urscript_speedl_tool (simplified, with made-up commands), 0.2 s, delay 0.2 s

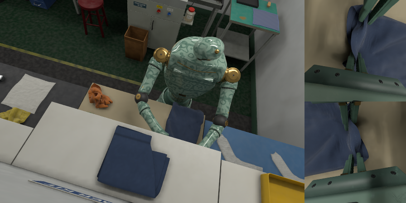R 220 1158 228, 32 93 -19, -19 -14 -97, 11. L 316 1177 205, -25 96 15, 21 -10 97, 8. Base. Camera 1198, 9 89 46, 99 -10 0

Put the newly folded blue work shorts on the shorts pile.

right: speedl(in_tool([0.003, -0.018, -0.007, -0.11, -0.02, 0.04]), a=5)
right: rq_move(242)
left: speedl(in_tool([0.005, 0.024, -0.024, 0.38, 0.03, 0.02]), a=5)
left: rq_move(245)
set_base([0.000, 0.000, 0.00])
